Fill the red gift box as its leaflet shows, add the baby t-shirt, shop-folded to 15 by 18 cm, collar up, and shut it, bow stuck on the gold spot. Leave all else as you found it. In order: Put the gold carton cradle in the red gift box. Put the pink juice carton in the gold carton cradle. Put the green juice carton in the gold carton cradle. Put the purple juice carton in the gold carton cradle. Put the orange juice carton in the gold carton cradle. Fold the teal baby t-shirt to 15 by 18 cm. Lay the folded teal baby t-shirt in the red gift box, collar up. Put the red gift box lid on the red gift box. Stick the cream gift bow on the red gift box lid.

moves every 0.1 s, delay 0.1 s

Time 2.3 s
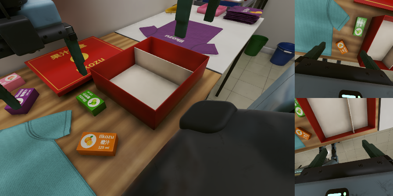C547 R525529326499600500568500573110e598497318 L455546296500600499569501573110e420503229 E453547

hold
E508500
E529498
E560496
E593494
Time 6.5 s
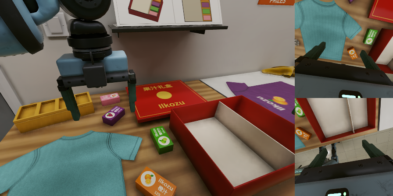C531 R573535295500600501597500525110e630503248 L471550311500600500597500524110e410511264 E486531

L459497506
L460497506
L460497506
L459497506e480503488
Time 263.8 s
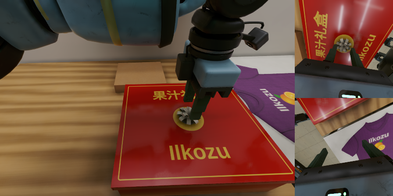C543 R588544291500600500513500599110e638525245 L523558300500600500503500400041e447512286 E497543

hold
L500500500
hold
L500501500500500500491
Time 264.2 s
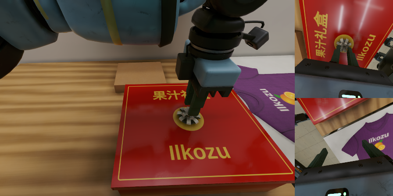C543 R588544291500600500513500599110e638525245 L523558300500600500503500400021e447512286 E497543

L500502500
L500503500
L500504500
L500505500
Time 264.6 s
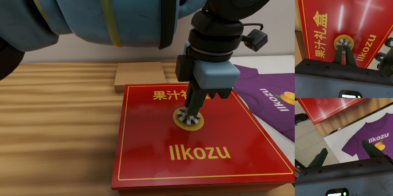C543 R588544291500600500513500599110e638525245 L523559300500600500503500400012e447513286 E497543

L500506500
L500507500
L500509500
L500510500e500500500
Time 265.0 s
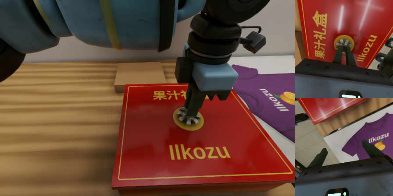C543 R588544291500600501513499599110e638525245 L523560300500600501503501400013e447513286 E497543

Le500500500
hold
hold
L500505500
L500501500
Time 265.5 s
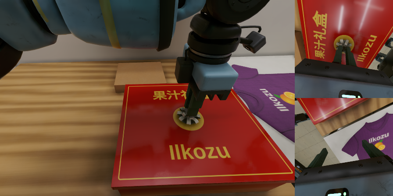C543 R588544291500600501513500599110e638525245 L523560300500600501503501400013e447512286 E497543

L500498500
L500495500500500500523
L500495500
L501497500500500500540
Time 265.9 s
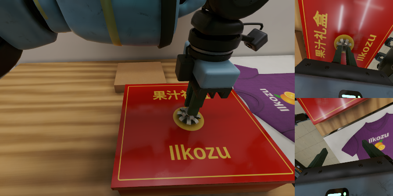C543 R588544291500600500513500599110e638525245 L523558300500600500503500400029e447511286 E497543

L501499500500500500530
L500500500
hold
L500501500500500500504
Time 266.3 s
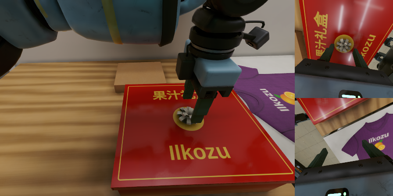C543 R588544291500600500513500599110e638525245 L523558300500600500503500400059e447511285 E497543

L500502500
L500504500
L500508500
L500511500500500500496
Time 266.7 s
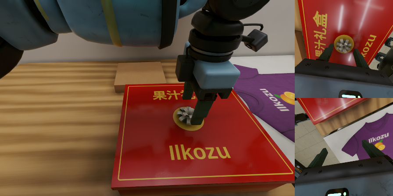C543 R588544291500600500513500599110e638525245 L523560300500600500503500400063e447512286 E497543

L500512500
L500512500500500500494
L500508500
L500504501
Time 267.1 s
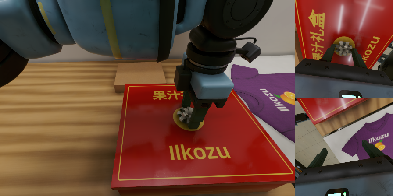C543 R588544291500600500513500599110e638525245 L523565300500600500503500400053e447515287 E497543

hold
hold
hold
L500500500500500500497
L500500500500500500496
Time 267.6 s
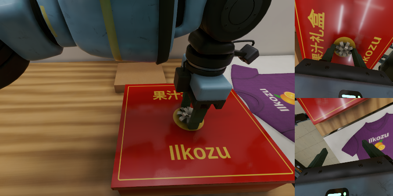C543 R588544291500600500513500599110e638525245 L523565300500600500503500400051e447515287 E497543

hold
L500500500500500500497
hold
hold
hold
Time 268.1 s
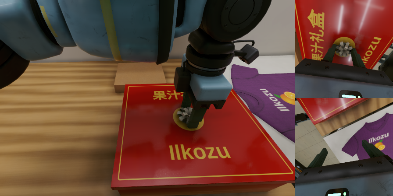C543 R588544291500600500513500599110e638525245 L523565300500600500503500400047e447515287 E497543

L500500500500500500497
L500500500500500500496
L500500500500500500509
L500500500500500500497
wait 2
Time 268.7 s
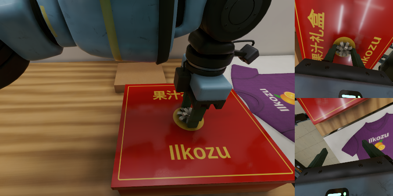C543 R588544291500600500513500599110e638525245 L523565300500600500503500400045e447515287 E497543

L500500500500500500496
L500500500500500500509
L500500500500500500497
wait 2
L500499500500500500496
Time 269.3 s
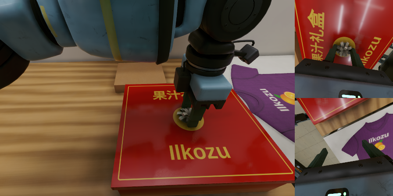C543 R588544291500600500513500599110e638525245 L523565300500600500503500400042e447515287 E497543

L500497500500500500509
L500496500500500500497
hold
hold
